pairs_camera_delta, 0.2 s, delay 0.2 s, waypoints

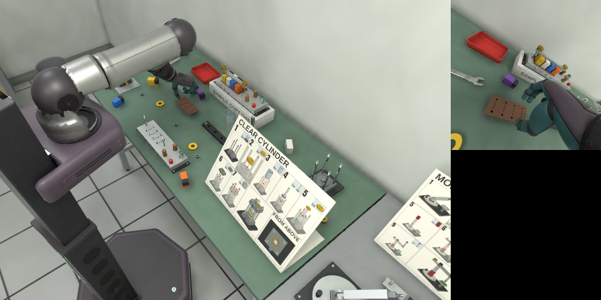R -175 -242 1441, 1 66 75, 91 -32 27, 43, tips 15 18 124, 24 76 125, 6 76 125, -10 41 66, -21 39 60. Base. Camera 1009, 0 -66 -75

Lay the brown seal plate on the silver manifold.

position x=-1 y=+17 z=+42 rotation rx=+0.4 ry=-7.7 rz=-8.8 grip=+1 thumb thumb_x=+0 thumb_y=+0 thumb_z=+0 index index_x=+0 index_y=+0 index_z=+0 middle middle_x=+0 middle_y=+0 middle_z=+0 ring ring_x=+0 ring_y=+0 ring_z=+0 little little_x=+0 little_y=+0 little_z=+0
